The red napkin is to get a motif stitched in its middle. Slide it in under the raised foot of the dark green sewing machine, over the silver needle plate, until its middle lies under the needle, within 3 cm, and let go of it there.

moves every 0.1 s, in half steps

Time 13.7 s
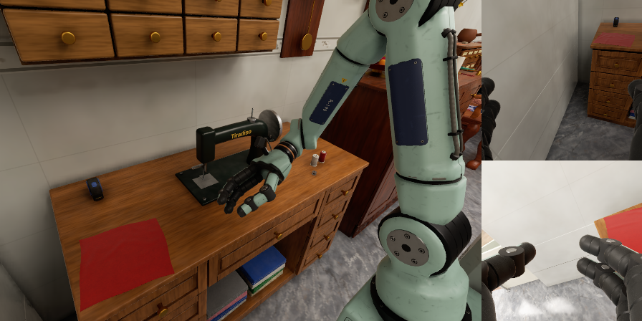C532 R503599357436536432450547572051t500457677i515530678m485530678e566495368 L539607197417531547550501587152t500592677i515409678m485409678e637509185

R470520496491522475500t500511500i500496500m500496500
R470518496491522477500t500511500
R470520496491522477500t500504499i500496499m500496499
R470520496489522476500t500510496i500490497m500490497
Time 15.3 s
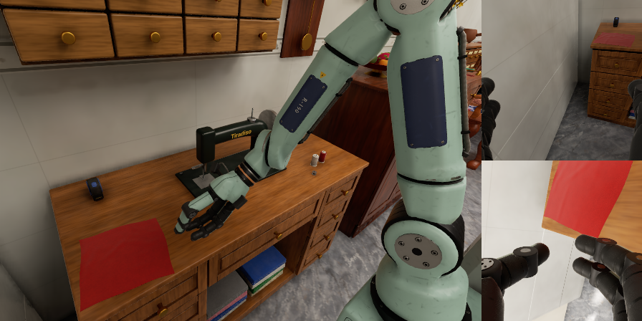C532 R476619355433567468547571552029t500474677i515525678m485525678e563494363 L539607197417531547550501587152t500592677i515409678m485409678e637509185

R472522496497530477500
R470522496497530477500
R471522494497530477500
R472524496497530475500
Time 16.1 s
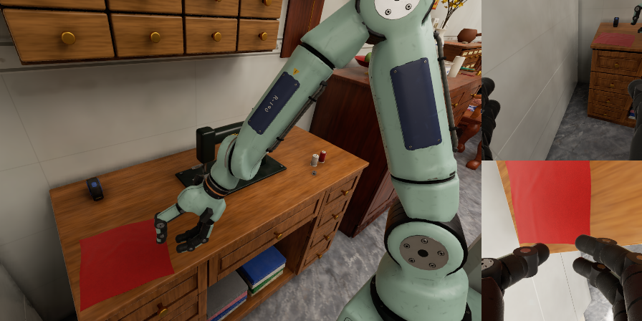C532 R467628353447584488580555525029t500474677i515525678m485525678e555498365 L539607197417531547550501587152t500592677i515409678m485409678e637509185

R488510500499512490500e488516529
R484514500498516486500e481522536
R478520499499522480500e469532538
R476526495499526476500e459540535
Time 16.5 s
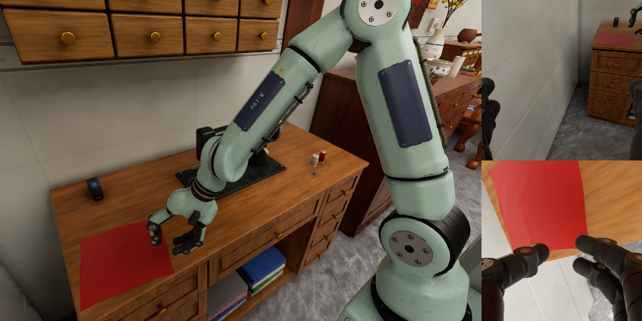C532 R463632354455589493588545514029t500474677i515525678m485525678e551503372 L539607197417530547550501587152t500592677i515409678m485409678e637509185

R474528495499526476500e452542528
R478526497499524476500
R482526500499524476500
R484522498499524476500
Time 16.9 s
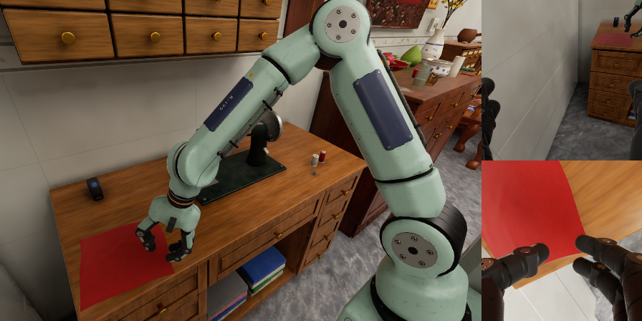C532 R460637353469595498595530499029t500474677i515525678m485525678e541512378 L539607197417531547550501587152t500592677i515409678m485409678e637509185

R486520498499522476500
R490518499499520478500
R492518499499520478500
R492514499499520478500
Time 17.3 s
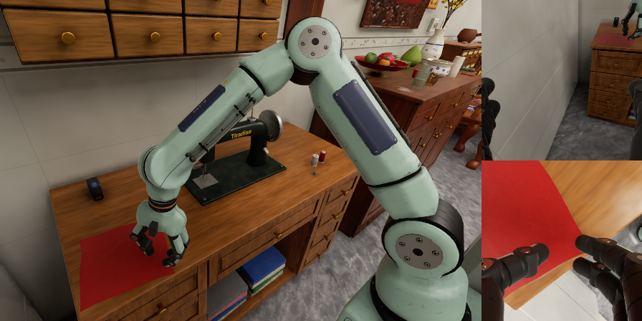C532 R457642353486599501598514483029t500474677i515525678m485525678e532520379 L539607197417531547550501587152t500592677i515409678m485409678e637509185

R494510501499518478500
R496506499498512484500
hold
hold
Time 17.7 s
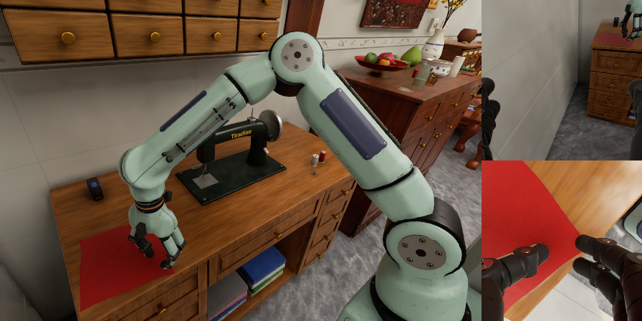C532 R457644353500600500596500472029t500474677i515525678m485525678e526525379 L539607197417531547550501587152t500592677i515409678m485409678e637509185

hold
R500502502
R496504501
R494506503
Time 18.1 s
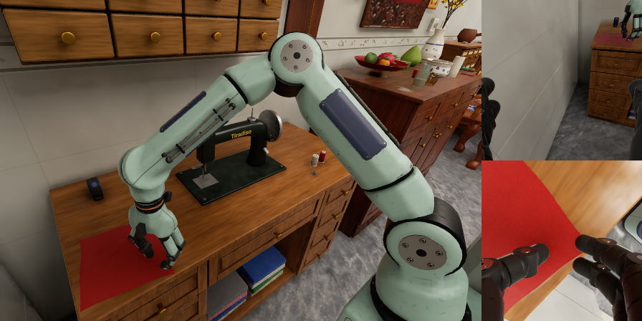C532 R456644353500600500596500472029t500474677i515525678m485525678e526526379 L539607197417531547550501587152t500592677i515409678m485409678e637509185

R492506503
R492506503
R492506501
R492508501
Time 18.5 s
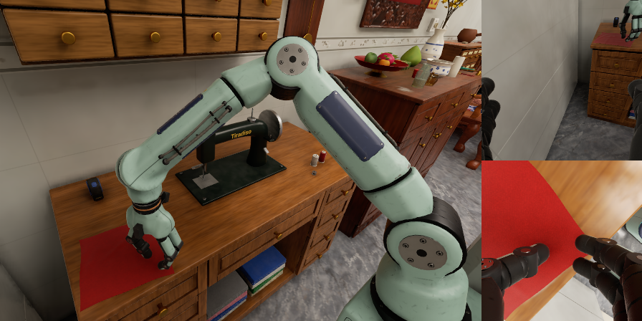C532 R454646353500600500596500472029t500474677i515525678m485525678e525528379 L539607197417531547550501587152t500592677i515409678m485409678e637509185

R494510501
R494510501
R496508499
R498508500
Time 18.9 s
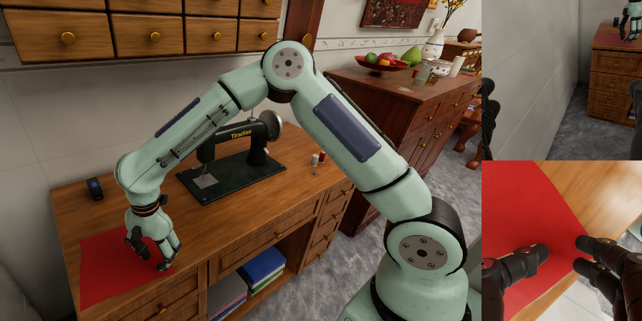C532 R453648354500600500596500472029t500474677i515525678m485525678e523529379 L539607197417531547550501587152t500592677i515409678m485409678e637509185

R500510500
R500512500
R500512500
R500512500
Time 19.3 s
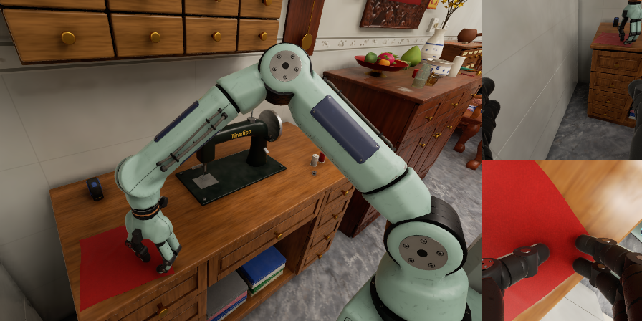C532 R453650354500600500596500472029t500474677i515525678m485525678e522531379 L539607197417531547550501587152t500592677i515409678m485409678e637509185

R500510500
R500510500
R500500500
hold
hold
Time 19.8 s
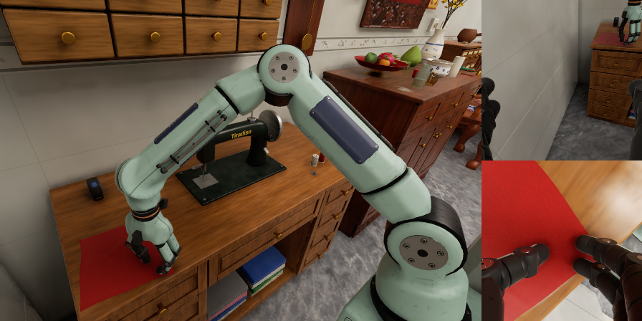C532 R453651354500600500596500472029t500474677i515525678m485525678e522531379 L539607197417531547550501587152t500592677i515409678m485409678e637509185

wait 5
R500502500t500499500
R500504500
Rt500500499
Rt500503500i500497500m500497500
R500506500t500507498i500495499m500495499
Rt500514496i500490497m500490497
R500504502t500518493i500487495m500486495
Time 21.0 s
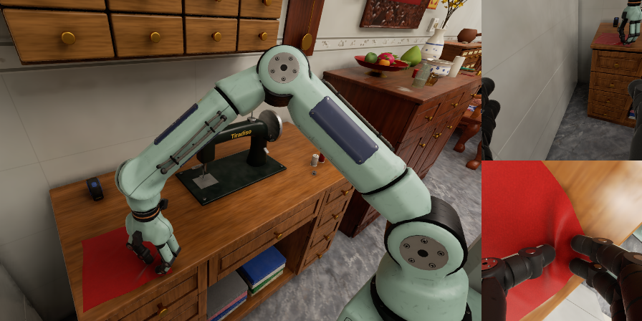C532 R453652353500600500596500472011t500484673i515518676m485518676e522532379 L539607197417531547550501587152t500592677i515409678m485409678e637509185

Rt500519492i500485495m500484495
R500502500t500512495i500489497
Rt500503500i500495500m500495500
R500504500t500498503i500500502m500499501
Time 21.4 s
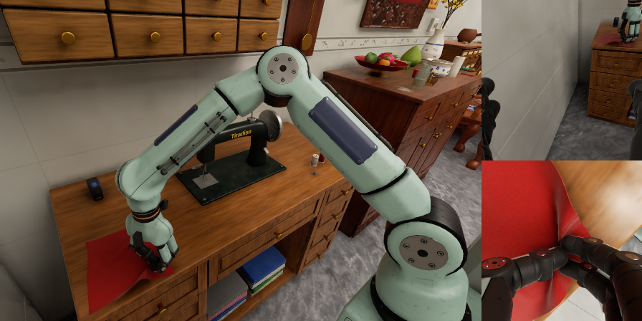C532 R453652354500600500596500472000t500495670i515508674m485507674e521532380 L539607197417531547550501587152t500592677i515409678m485409678e637509185

Rt500496504i500502502m500502502
R500504500t500495504i500503503m500503503
Rt500495503m500504502
R502506500t500495503i500504503
Rt500495502m500504502
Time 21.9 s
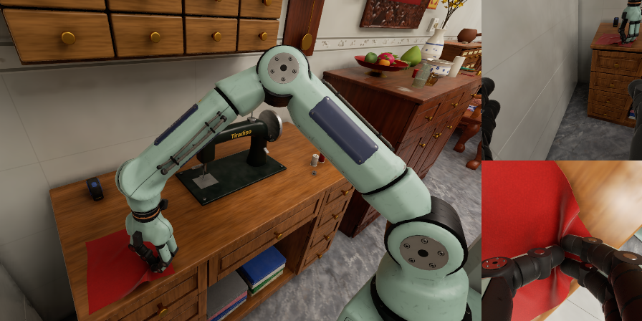C532 R453652354500600500596500472000t500492673i515508675m485509675e521532379 L539607197417530547550501587152t500592677i515409678m485409678e637509185

Rt500493504i500506503m500506503
Rt500495503i500505502m500505502
R502506500t500498501i500502501m500502501
Rt500502500i500498500m500498500
Ri500498500m500498500
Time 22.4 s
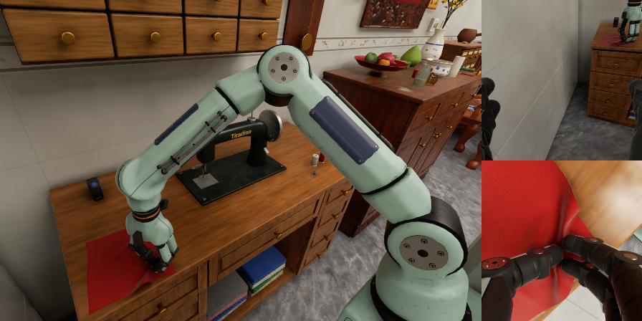C532 R453652354500600500596500472000t500491674i515509676m485510676e522532379 L539607197417530547550501587152t500592677i515409678m485409678e637509185

R500506500t500508497i500494498m500494498
Rt500516492i500487495m500487495
Rt500518490i500485493m500485493
Rt500516491m500487494
